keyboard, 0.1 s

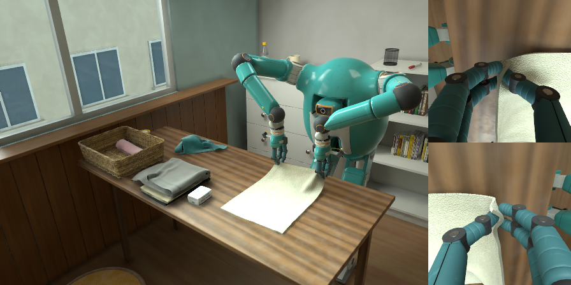R 256 733 1427, 8 99 10, 66 -12 74, 0, tips 0 -9 146, 12 7 148, -12 6 148. L 415 731 1284, 10 99 11, -66 15 -74, 0, tips 0 10 145, 12 -4 146, -12 -3 146. Base. Camera 1557, -2 40 92, 100 6 0

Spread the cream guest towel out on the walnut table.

R> a2 s2 i2 l2 L> a3 f1 s2 i2 l2
